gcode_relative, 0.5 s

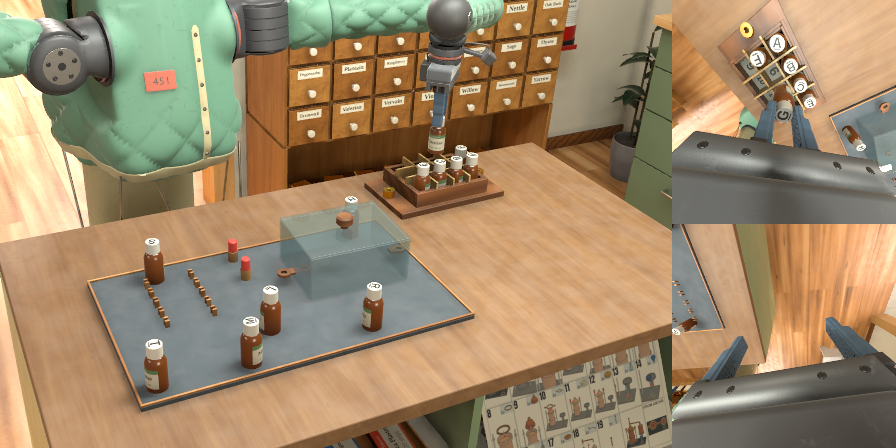R 597 -619 284, 0 0 -100, 0 -100 0, 110. L 562 381 177, 1 0 -100, 63 -78 1, 23. Base. Camera 1795 -726 861, -71 50 -50, 56 83 4

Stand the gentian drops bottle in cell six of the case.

T1 G91 G1 X0.4 Y0.1 Z-0.2
T2 G91 G1 X-2.0 Y26.8 Z-26.9 A0.0 B0.0 C0.0 S0.0
